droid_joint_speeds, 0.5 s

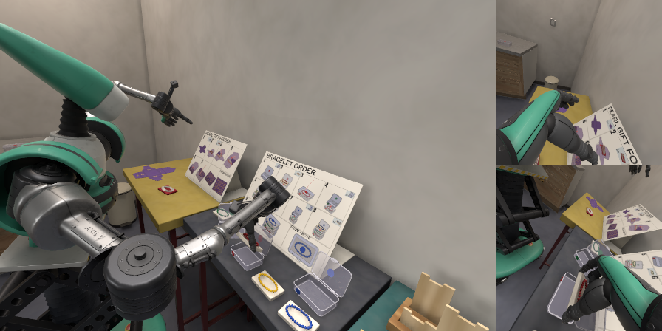R joints 78 54 -65 89 112 -84 -70, 501 -193 82, -1 0 -100, -22 98 0, 58, tips 15 -4 125, 15 92 126, 6 45 63, -10 43 56, -22 42 51. L joints 25 132 11 138 -100 104 0, 393 412 354, 71 41 -58, 50 -86 0, 96, tips 15 12 123, 21 -106 124, 4 -106 125, -13 -107 122, -28 -104 102. Torso joints 195. Base. Camera 293 -753 521, 34 88 -32, 94 -35 3

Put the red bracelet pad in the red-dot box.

[-0.06, -0.03, -0.09, -0.06, -0.03, 0.08, -0.15, 0.56, 0.001, -0.005, 0.000, 0.001, 0.006, 0.000, 0.000, 0.000, 0.000, 0.000, 0.000, 0.000, 0.000, 0.000, 0.000, 0.00, 0.00, 0.00, 0.00, 0.00, 0.00, 0.00, 0.00, 0.000, 0.000, 0.000, 0.000, 0.000, 0.000, 0.000, 0.000, 0.000, 0.000, 0.000, 0.000, 0.000, 0.000, 0.000, 0.000, 0.000, 0.000, 0.000]
